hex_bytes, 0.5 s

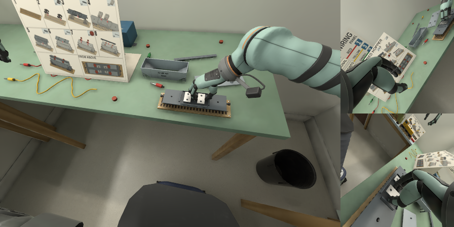R 82 348 251, -1 100 1, -99 -2 16, 21, tips 12 20 104, 18 54 105, 4 53 105. L -383 156 221, 0 100 0, -42 0 -91, 29, tips 13 -18 105, 17 -60 105, 4 -60 106. Base. Camera 1199, -5 87 49, 100 6 0

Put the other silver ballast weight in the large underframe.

8037F3740800800800A447FD7DF8027FF8318027FF852802804803800800800800A51800800800800800800800800800800800800
